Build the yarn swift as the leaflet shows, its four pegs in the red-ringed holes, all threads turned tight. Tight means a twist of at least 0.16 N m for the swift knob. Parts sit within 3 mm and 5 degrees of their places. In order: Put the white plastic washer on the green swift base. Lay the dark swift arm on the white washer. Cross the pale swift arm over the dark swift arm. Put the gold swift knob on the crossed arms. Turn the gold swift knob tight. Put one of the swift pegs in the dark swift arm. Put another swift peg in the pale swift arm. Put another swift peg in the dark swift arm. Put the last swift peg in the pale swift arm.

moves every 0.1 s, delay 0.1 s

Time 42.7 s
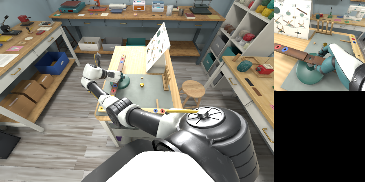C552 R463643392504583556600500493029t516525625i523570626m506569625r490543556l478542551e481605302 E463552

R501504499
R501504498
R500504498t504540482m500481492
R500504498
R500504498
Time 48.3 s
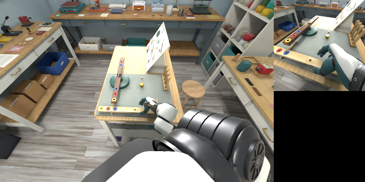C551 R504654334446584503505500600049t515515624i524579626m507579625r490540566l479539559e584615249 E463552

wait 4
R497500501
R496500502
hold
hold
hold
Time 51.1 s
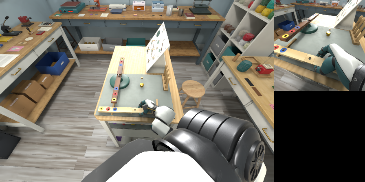C551 R503661334446584503505500600030t515523624i524568625m506568625r490540564l479539558e578619245 E463552

R498496501t504540484i497480493m499482492r500500497l501501497
R497490500r500500497
R491482500500497502500r500500497l500500498
R484475500500494503500t506540484r500500497l500500498
R476469504500491505500
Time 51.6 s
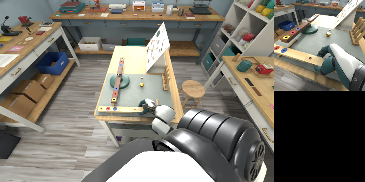C551 R502657334445583501503500600030t514523624i523568625m506568625r490540560l479539554e580618248 E463552

R468464510499490506500r500501497l500501498
R467466522499492505500
R471472537500496503500
R478481549500501500500
R483486555500504498500r499501499l500501499
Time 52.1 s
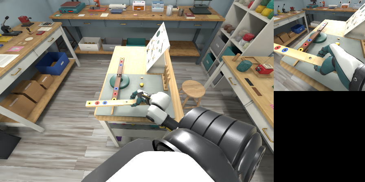C551 R489643344439579494491500600030t515524624i523568625m506568625r490541557l479540552e573624267 E463552

R485489557500506498500
R484491557501506498500
R483493556501505497500
R482493556501504497500t504539484m500482493r500502499
R481493555500504498500
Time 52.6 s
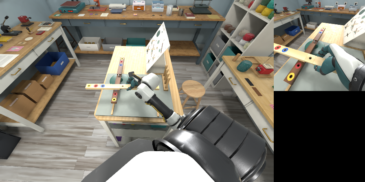C552 R482639372442582499499501600030t515524624i523568625m506568625r490542556l478541551e552628287 E463552

R481494555500504498500
R482496551501503498500
R484498545501503498500
R487501534
R492504522501502499500
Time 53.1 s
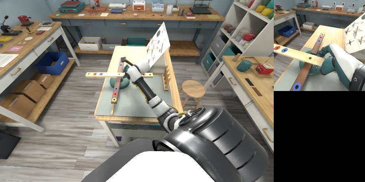C552 R473638398445584502504501600030t515524624i523568625m507568625r490543556l478541551e532624303 E463552

R496506511
hold
R500500500
hold
hold
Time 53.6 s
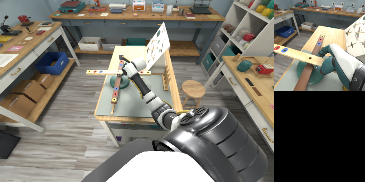C552 R472640402446584503505500600030t515524624i523568625m507568625r490543556l478541551e529623304 E463552

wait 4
R500498498
R501497497
R501497496
R501497497
hold
hold
hold
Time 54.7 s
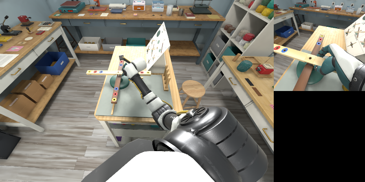C552 R472640401446584503505500600030t515524624i523568625m507568625r490543556l478541551e530623304 E463552

R500498499
R500500499500499501500
R500502499
R500503498501499502500
R499503498501499502500
R499503499501499502500
